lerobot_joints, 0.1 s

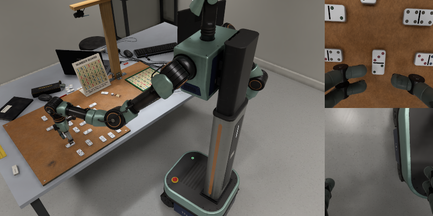R joints -46 10 78 14 -31 -89, 3 -309 447, 0 0 -100, 9 100 0, 126, tips 0 -75 146, 12 74 147, -12 74 147. L joints 37 37 55 29 -97 -30, 540 553 798, 0 0 -100, -98 18 0, 30, tips 0 24 130, 12 -23 131, -12 -23 131. Torso joints 656. Base. Camera -451 992 1793, 47 -60 -64, -80 -60 -3
{"right_j1.pos": -46.3, "right_j2.pos": 10.0, "right_j3.pos": 77.7, "right_j4.pos": 13.6, "right_j5.pos": -31.5, "right_j6.pos": -89.3, "right_grip.pos": 100, "right_thumb_x.pos": 0.0, "right_thumb_y.pos": -74.9, "right_thumb_z.pos": 145.6, "right_index_x.pos": 11.5, "right_index_y.pos": 73.6, "right_index_z.pos": 146.7, "right_middle_x.pos": -11.5, "right_middle_y.pos": 73.6, "right_middle_z.pos": 146.7, "left_j1.pos": 36.8, "left_j2.pos": 37.0, "left_j3.pos": 55.5, "left_j4.pos": 29.3, "left_j5.pos": -97.5, "left_j6.pos": -30.5, "left_grip.pos": 24, "left_thumb_x.pos": 0.0, "left_thumb_y.pos": 24.3, "left_thumb_z.pos": 129.8, "left_index_x.pos": 11.5, "left_index_y.pos": -23.3, "left_index_z.pos": 130.8, "left_middle_x.pos": -11.5, "left_middle_y.pos": -23.3, "left_middle_z.pos": 130.8, "t1.pos": 655.7, "forward.pos": 0.0, "left.pos": 0.0, "turn_left.pos": 0.0}

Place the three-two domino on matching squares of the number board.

{"right_j1.pos": -46.3, "right_j2.pos": 10.0, "right_j3.pos": 77.6, "right_j4.pos": 13.6, "right_j5.pos": -31.5, "right_j6.pos": -89.4, "right_grip.pos": 100, "right_thumb_x.pos": 0.0, "right_thumb_y.pos": -74.9, "right_thumb_z.pos": 145.6, "right_index_x.pos": 11.5, "right_index_y.pos": 73.6, "right_index_z.pos": 146.8, "right_middle_x.pos": -11.5, "right_middle_y.pos": 73.6, "right_middle_z.pos": 146.8, "left_j1.pos": 35.8, "left_j2.pos": 35.7, "left_j3.pos": 53.7, "left_j4.pos": 28.5, "left_j5.pos": -94.6, "left_j6.pos": -30.6, "left_grip.pos": 24, "left_thumb_x.pos": 0.0, "left_thumb_y.pos": 24.7, "left_thumb_z.pos": 130.0, "left_index_x.pos": 11.5, "left_index_y.pos": -23.1, "left_index_z.pos": 130.7, "left_middle_x.pos": -11.5, "left_middle_y.pos": -23.1, "left_middle_z.pos": 130.7, "t1.pos": 655.6, "forward.pos": 0.0, "left.pos": 0.0, "turn_left.pos": 0.0}
